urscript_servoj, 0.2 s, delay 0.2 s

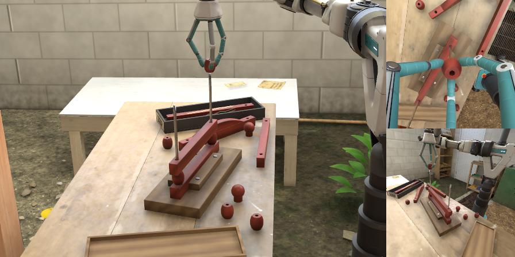R joints 98 73 -72 121 103 -109 -109, 468 -370 1060, 0 0 -100, -94 35 0, 28, tips 0 -20 197, 19 11 199, -17 11 199. Torso joints 322. Base. Camera 494 1457 1612, 2 -92 -39, -100 0 -4
servoj([1.7169, 1.2710, -1.2531, 2.1162, 1.8037, -1.9010, -1.8968])
rq_move(214)
set_thumb([0.000, -0.020, 0.197])
set_index([0.019, 0.011, 0.199])
set_middle([-0.017, 0.011, 0.199])
set_torso([0.322])
set_base([0.000, 0.000, 0.0000])

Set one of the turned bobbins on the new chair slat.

servoj([1.6937, 1.2798, -1.2612, 2.1297, 1.7829, -1.8766, -1.8994])
rq_move(198)
set_thumb([0.000, 0.014, 0.184])
set_index([-0.028, -0.017, 0.171])
set_middle([0.029, -0.015, 0.172])
set_base([0.000, 0.000, -0.0002])
